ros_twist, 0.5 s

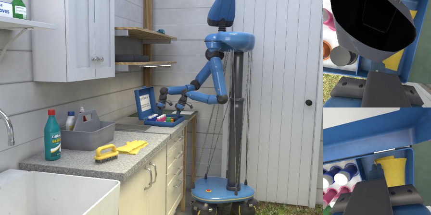R 529 161 40, 18 0 -98, -6 -100 -1, 3. L 373 171 39, 33 -1 -95, -6 -100 -1, 2. Base. Camera -272 3079 538, 26 -96 -14, -97 -26 1

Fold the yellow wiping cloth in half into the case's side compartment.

right_twist: {linear: {x: 0.002, y: 0.029, z: -0.025}, angular: {x: -0.04, y: 0.00, z: 0.00}}
right_gripper: {position: 0.005}
left_twist: {linear: {x: 0.001, y: 0.029, z: -0.025}, angular: {x: -0.03, y: 0.00, z: -0.01}}
left_gripper: {position: 0.000}
cmd_vel: {linear: {x: 0.000, y: 0.000}, angular: {z: 0.000}}
